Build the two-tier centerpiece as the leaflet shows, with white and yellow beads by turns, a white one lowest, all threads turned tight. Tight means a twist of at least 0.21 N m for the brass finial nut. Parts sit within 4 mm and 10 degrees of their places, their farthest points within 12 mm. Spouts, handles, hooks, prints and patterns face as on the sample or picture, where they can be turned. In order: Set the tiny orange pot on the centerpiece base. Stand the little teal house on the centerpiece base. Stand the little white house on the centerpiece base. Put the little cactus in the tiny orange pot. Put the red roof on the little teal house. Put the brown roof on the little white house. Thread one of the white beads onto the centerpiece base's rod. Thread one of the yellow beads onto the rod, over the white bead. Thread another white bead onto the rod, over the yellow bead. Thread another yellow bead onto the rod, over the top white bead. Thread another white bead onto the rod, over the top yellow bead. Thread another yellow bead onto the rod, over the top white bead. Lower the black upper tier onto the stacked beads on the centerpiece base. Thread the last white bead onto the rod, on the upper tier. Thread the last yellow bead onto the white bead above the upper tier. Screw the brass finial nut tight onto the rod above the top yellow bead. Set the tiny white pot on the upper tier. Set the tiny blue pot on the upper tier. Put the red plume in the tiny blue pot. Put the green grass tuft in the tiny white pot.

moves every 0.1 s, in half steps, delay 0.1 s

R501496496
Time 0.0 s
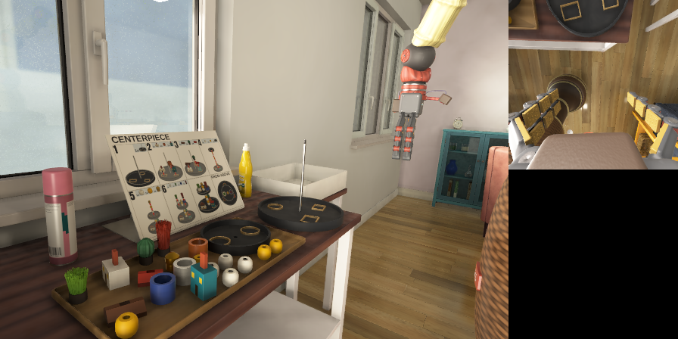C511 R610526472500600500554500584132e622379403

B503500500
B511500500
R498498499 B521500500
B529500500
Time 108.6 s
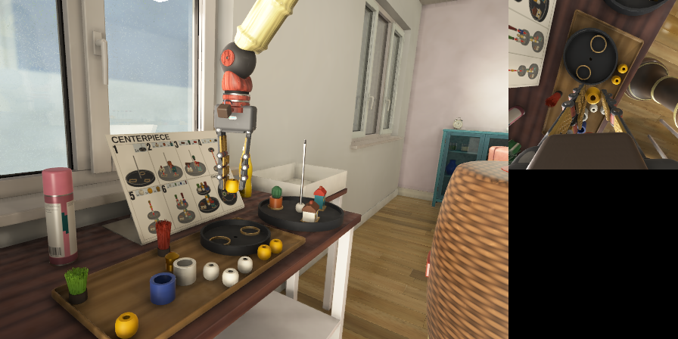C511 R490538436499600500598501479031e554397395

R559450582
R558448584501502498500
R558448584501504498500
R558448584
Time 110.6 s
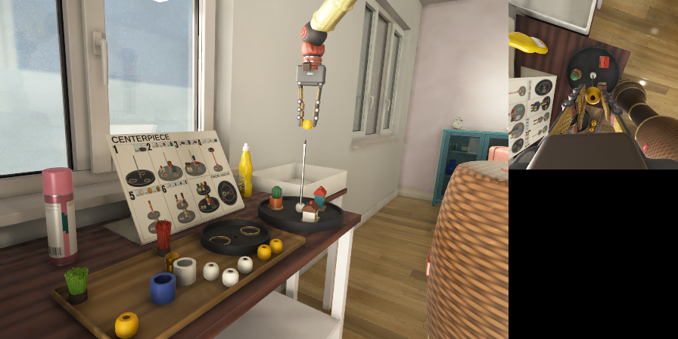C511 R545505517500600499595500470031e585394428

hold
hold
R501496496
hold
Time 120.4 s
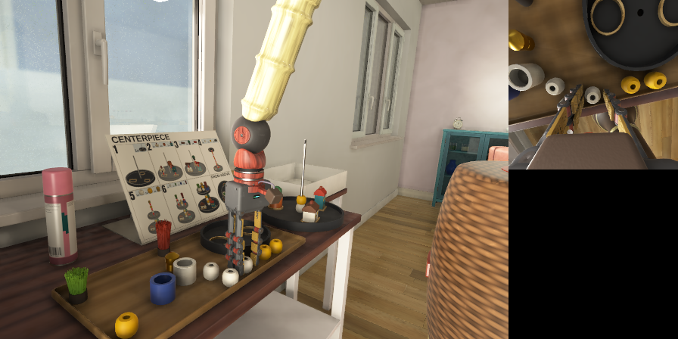C511 R498579410500600500574500567042e539415392

hold
hold
hold
hold
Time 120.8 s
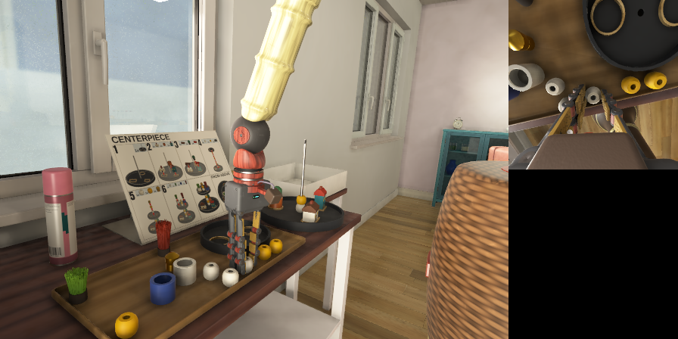C511 R498579410500600500574500567031e539415392

hold
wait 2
R502476501
R504452501
R506426508500498500500
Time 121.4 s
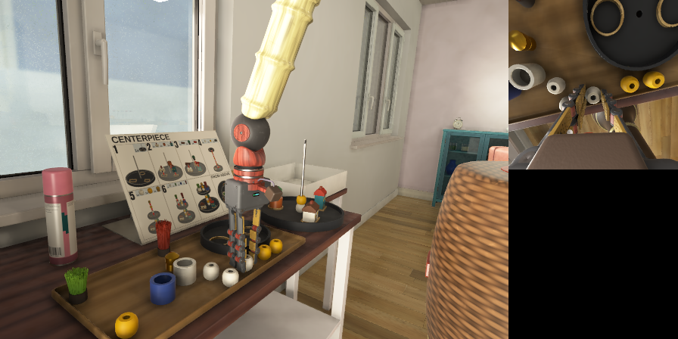C511 R498578410500600500574500567031e539414391

R512414518500496500500
R518408540500494500500
R527412561500492500500
R531422577498490499500
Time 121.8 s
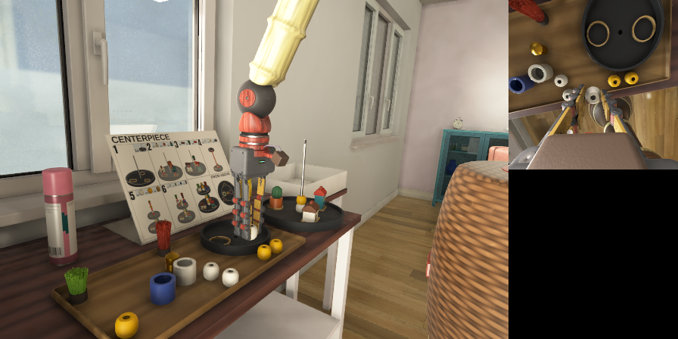C511 R500559416499600501572500570031e548401391

R535430584499488498500
R538438589501486498500
R540442591501486498500
R541446594501486498500
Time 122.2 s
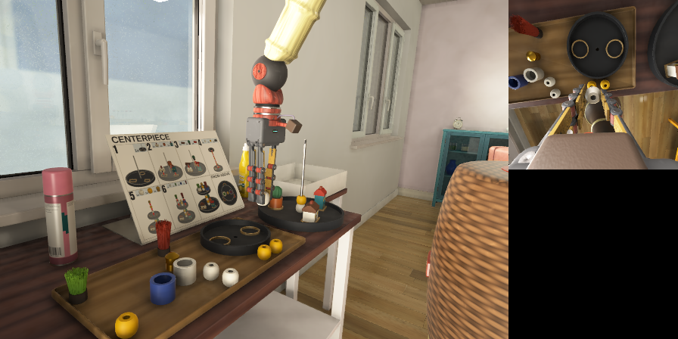C511 R507545434499600500565501576031e559392396

R541446596502488501500
R541448596502488501500
R539446593501486498500
R539448593501486498500
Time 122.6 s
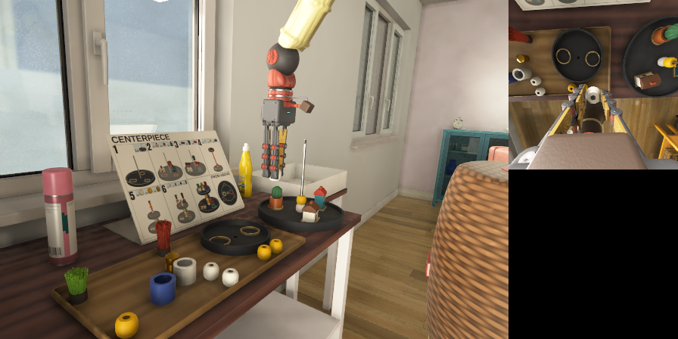C511 R516534454499600500558501582031e568388403

R539448593502486499500
R539448593502486499500
R539446593502486501500
R540446591500486500500
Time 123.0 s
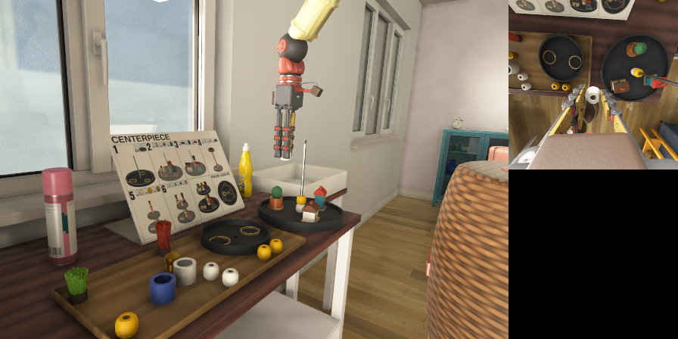C511 R523525471500600500550500587031e574387409

R540446591501488498500
R538448591502488499500
R538448591502486501500
R538448591502486501500
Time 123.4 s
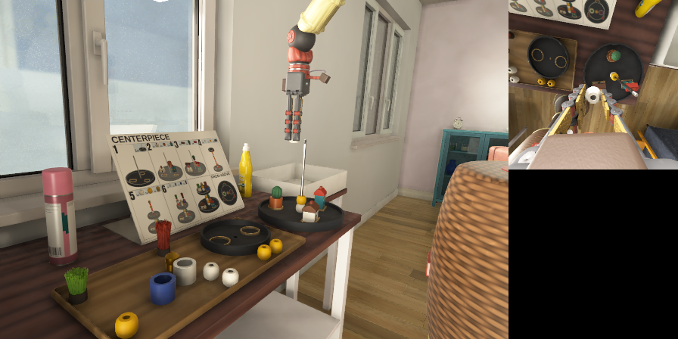C511 R533513494500600500540501591031e579388416

R536450588502488499500
R532462575502488499500
R524480556501490498500
R513504528
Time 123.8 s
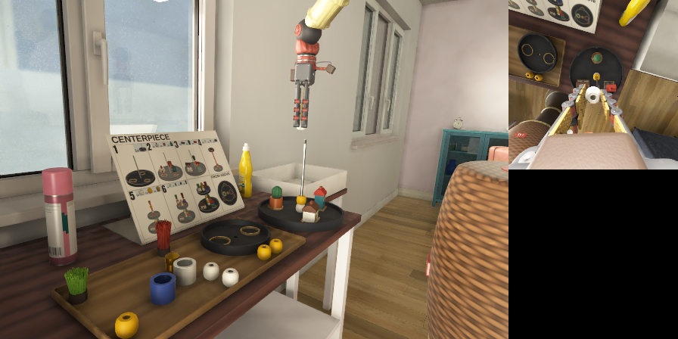C511 R540504511500600500532501595031e583391424

R504520507502500501500
R501516496
R501502496502500501500
hold
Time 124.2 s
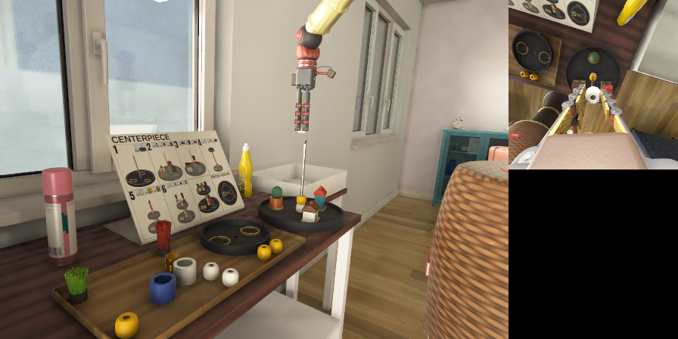C511 R541507514500600500531500595031e583394428

hold
R501498496
hold
R506502493
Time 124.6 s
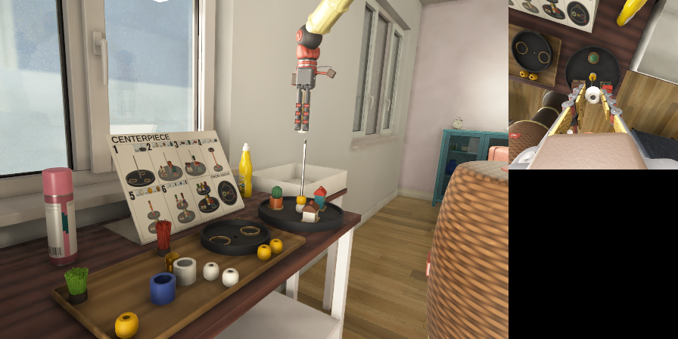C511 R541507514500600500531500595031e583394428

R513512489
R516520486
R513520489
R508520492
